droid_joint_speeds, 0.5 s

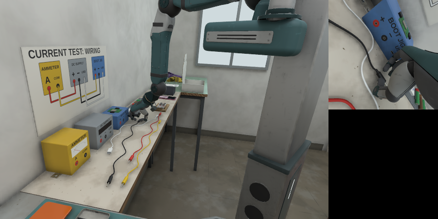R joints -15 87 92 -39 -28, 551 127 3, 18 -24 -95, 80 60 0, 11, tips 17 29 106, 17 66 108, 6 44 74. Torso joints 916. Base. Camera -238 698 412, 68 -65 -33, -68 -73 4

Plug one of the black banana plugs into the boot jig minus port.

[0.00, 0.04, -0.04, 0.00, 0.00, 0.92, 0.000, 0.010, 0.000, 0.001, -0.010, 0.000, 0.000, 0.000, 0.000, 0.000, 0.000, 0.000, 0.000]
